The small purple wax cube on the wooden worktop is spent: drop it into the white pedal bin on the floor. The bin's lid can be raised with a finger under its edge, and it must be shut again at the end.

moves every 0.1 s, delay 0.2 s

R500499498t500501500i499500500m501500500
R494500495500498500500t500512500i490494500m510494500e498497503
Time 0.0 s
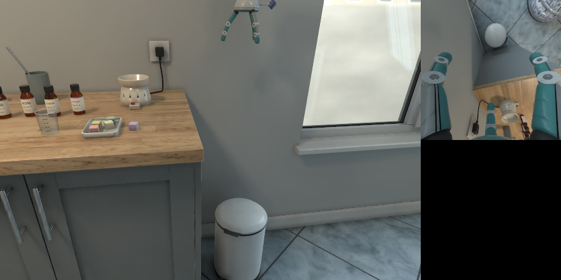C525 R532516523500600500442500418142t500418647i571541647m429541647e580453480

R485503491500495500500e495493505
R472508484500490500500t500510499i491495499m509495499e487492503
R460512477500486500500t500507499i491495499m509495499
R449515471501483500500t500506500i490495500m510495500
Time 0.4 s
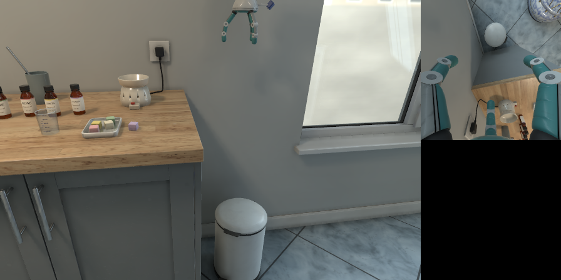C525 R526518521501600499448500415120t500432647i559534647m441534647e579451481

R443516466501481500500t500505500i490494500m510494500
R442517460501480500500t500506500i489494500m511494500
R441517457501480501500t500507500i490494500m510494500
R443517455501480501500t500508500i490494500m510494500
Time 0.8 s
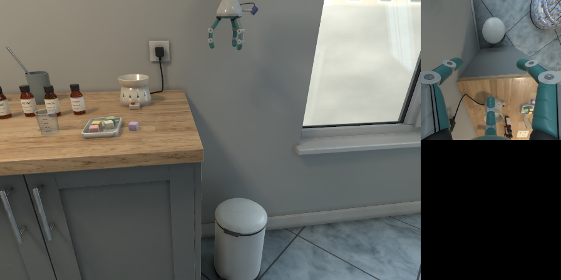C525 R509523510501600500467500406096t500439646i546527647m454527647e566450477

R444517452501480501500t500509500i490494500m510494500
R446517451501480501500t500509500i490494500m510494500
R446515450502480502500t500509500i491495500m509495500
R449515447502480502500t500512500i496497500m504497500
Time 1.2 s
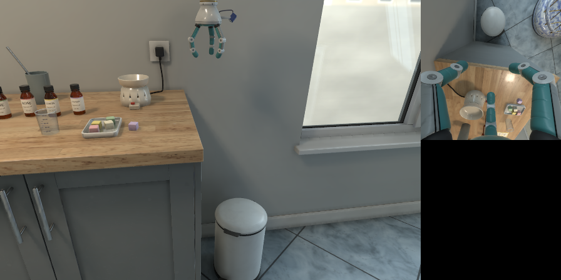C525 R493529498501600500486500401073t500449646i536521647m464521647e552450470

R450516446502480502500t500512500i497498500m503498500
R452516445501479502500t500501500i497499500m503499500
R453516443501479502500t500506498i487493496m513493496
R455517443501480502500t500504500i499500500m501500500
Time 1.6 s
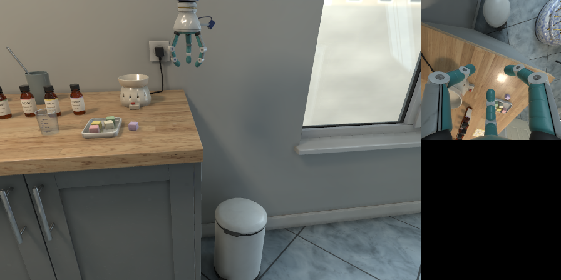C525 R474535479499600501511502401056t500460647i529517647m471517647e539451460

R456518441501480503500t500509499i493496498m507496498
R458519440501480503500t500502501i506503502m494503502
R460519440500480503500
R461519441500480504500t500498501
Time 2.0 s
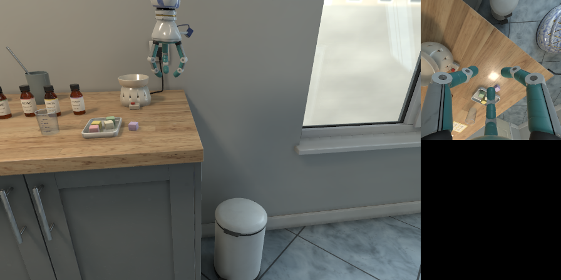C525 R460541461496600501533502406046t500467646i526515646m474515646e527453448

R464519445500482504500
R471517452500484504500
R478513462500488503500
R486508474501492502500
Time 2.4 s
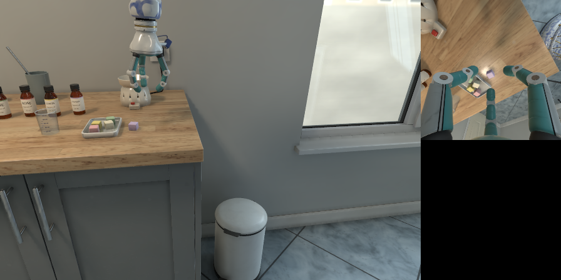C525 R449547444493600499551503414053t500466647i530517647m470517647e518457436

R492504486501496502500
hold
R499499498500499501500
hold
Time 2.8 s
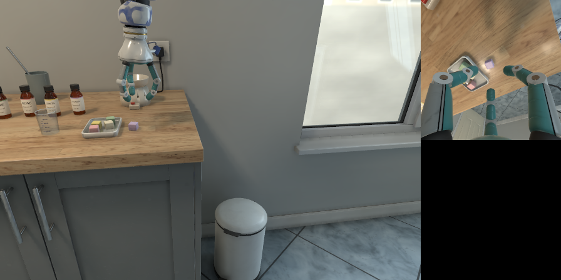C525 R446549439491600500555504417053t500466647i530517647m470517647e516459431

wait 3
R501499499
R501498499
hold
R501498498
hold
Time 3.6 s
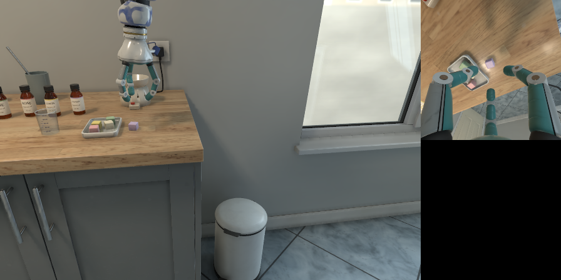C525 R446549439491600499556504417053t500466647i530517647m470517647e516459431

hold
R501499499
hold
R501501499
R500508497
R500517495500501500500
R499528494500502500500
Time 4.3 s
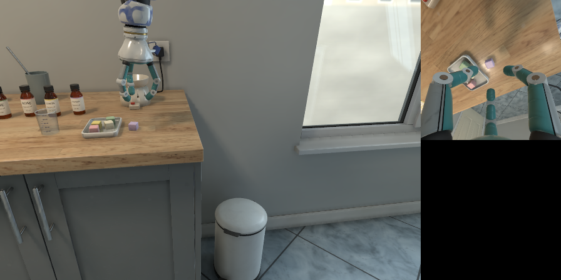C525 R447549439491600499556504417053t500466647i530517647m470517647e516459431

R499536495500503500500
R499537495
R500534497501502500500
R501527497
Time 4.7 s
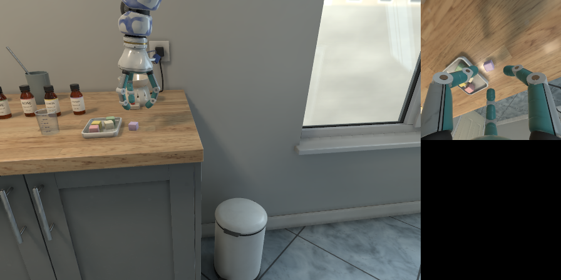C525 R446559438491600499554504416053t500466647i530517647m470517647e514466429

R501522498
R500517499
R500514499
R500509498
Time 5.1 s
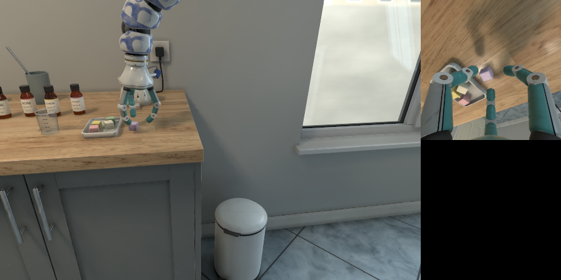C525 R446568438492600500553504415053t500466647i530517647m470517647e513473427

hold
hold
hold
hold
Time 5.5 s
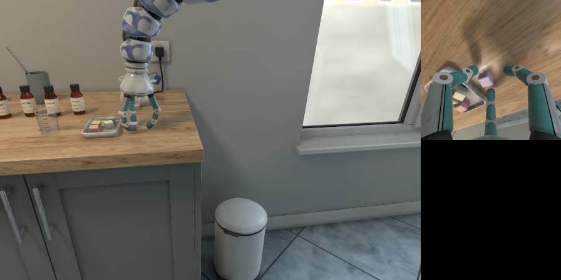C525 R446570437491600500553505415053t500466647i530517647m470517647e513475426

hold
hold
R500499498
hold
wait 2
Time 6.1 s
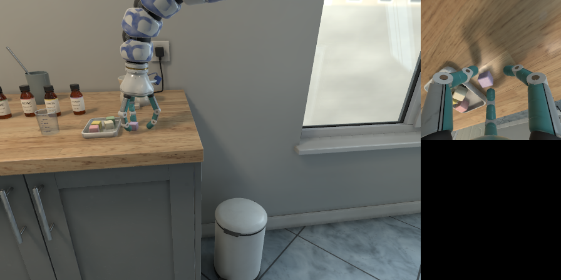C525 R446570437491600500553505415053t500466647i530517647m470517647e513475426

R501499498t500502500i503502500
Rt500515500i516509501m509495501
Ri517510502
Ri517510501m510494500
Ri517510499m508496499
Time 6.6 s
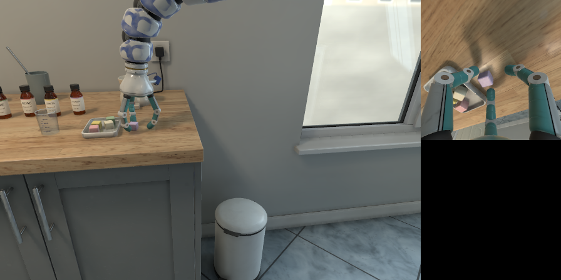C525 R446570437491600500553505415050t500477647i541524648m476514648e513475426

Ri517510498m505497499
Rt500502499i517510496m507496497
Rt500504499i517510495m508494497
Rt500505499i508505499m509492496
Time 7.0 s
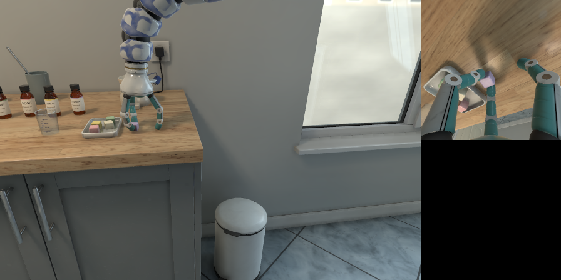C525 R446570437491600500553505415057t500479647i558534648m481512648e513475426

Rt500506498i502501501m509490495
Rt500507498i500500502m508489495
Rt500508497i502501501m507488495
hold
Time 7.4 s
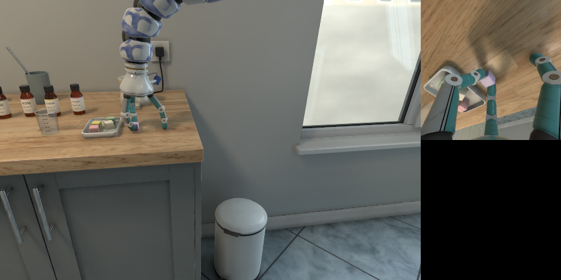C525 R446570437491600500553505415064t500480647i569540646m484511647e513475426

hold
hold
R501491499
R501482499
R501472500e504484506
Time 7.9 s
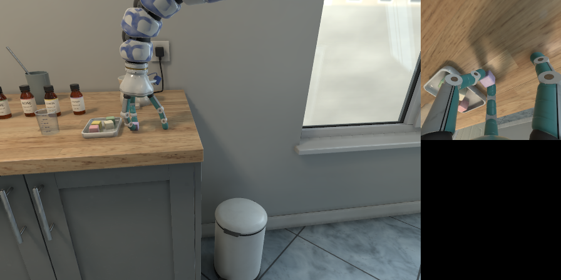C525 R446570437491600500553505415065t500480647i571541646m484511647e513474426

R502466501
R502465500
R501468500
R501478500
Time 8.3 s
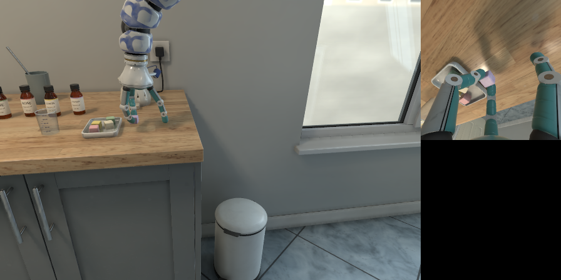C525 R446561437491600500553505415065t500480647i571541646m484511647e515468428

hold
R501496498
hold
R501499498
